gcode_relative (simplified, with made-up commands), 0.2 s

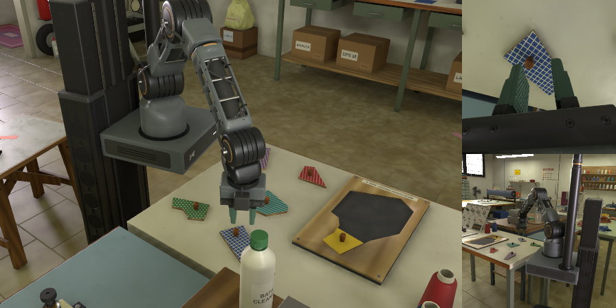R 446 -309 66, -2 11 -99, 95 30 1, 30. Base. Camera 723 -1049 677, -33 80 -50, 92 39 1

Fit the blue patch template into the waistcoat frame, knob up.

G91 G1 X-11.9 Y-3.2 Z-8.1 A0.7 B0.3 C-1.1 S30.5
